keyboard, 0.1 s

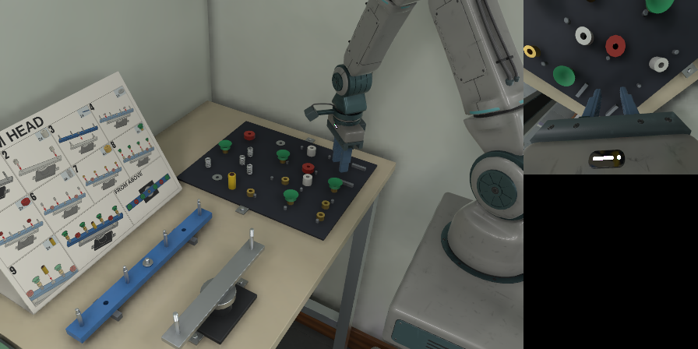R 207 711 994, 0 100 0, -25 0 97, 34. Base. Camera 738, 1 60 80, 100 -2 0

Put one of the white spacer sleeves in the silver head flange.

> r4 q3
